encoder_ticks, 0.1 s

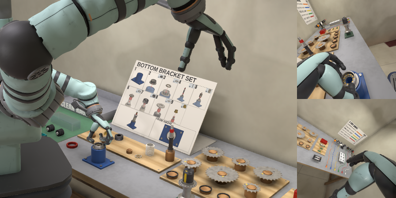R joints 49 131 -22 105 149 -87 38, 331 -430 588, 0 0 -100, 100 0 0, 81, tips 13 -10 103, 18 89 104, 3 90 105. L joints 19 66 -43 88 131 -58 -28, 365 305 72, -32 -31 -90, -70 71 0, 23, tips 13 -14 91, 13 -63 92, 5 -37 61. Torso joints 373. Base. Camera -165 -1240 858, 40 85 -35, 91 -41 5
2602,3534,1801,3241,3749,1064,2475,81,13,-10,103,18,89,104,3,90,105,2264,2796,1561,3044,3543,1387,1727,23,13,-14,91,13,-63,92,5,-37,61,373,0,0,2048

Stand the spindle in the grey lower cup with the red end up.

2602,3535,1801,3241,3749,1064,2475,81,13,-10,103,18,89,104,3,90,105,2266,2813,1565,3066,3545,1387,1744,21,13,-16,91,14,-63,92,5,-37,62,373,0,0,2048
